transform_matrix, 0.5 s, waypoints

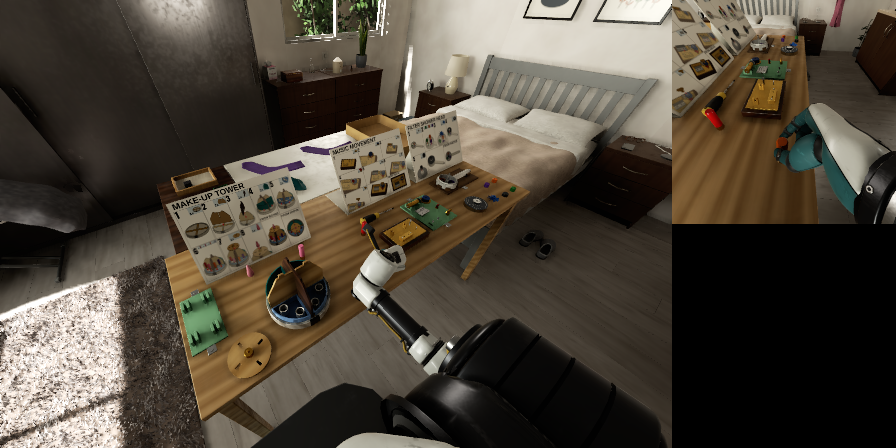R 405 -477 97, 56 -11 -82, -20 -98 0, 3, tips 14 35 124, 16 63 125, 6 45 63, -10 42 57, -22 41 51. Base. Head -34 43. Camera 60 -52 741, 60 -41 -68, -56 -83 0
matrix: 0.803 -0.195 0.564 0.405 -0.159 -0.981 -0.114 -0.477 0.575 0.002 -0.818 0.097; gripper: 0.003; thumb: 0.014 0.035 0.124; index: 0.016 0.063 0.125; middle: 0.006 0.045 0.063; ring: -0.010 0.042 0.057; little: -0.022 0.041 0.051
base: 0.000 0.000 0.000
head: -0.600 0.749

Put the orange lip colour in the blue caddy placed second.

matrix: 0.791 0.252 0.557 0.405 0.207 -0.968 0.144 -0.412 0.575 0.002 -0.818 0.143; gripper: 0.000; thumb: 0.019 0.069 0.108; index: 0.022 0.030 0.108; ring: -0.010 0.043 0.056; little: -0.021 0.041 0.051
base: 0.000 -0.001 0.000
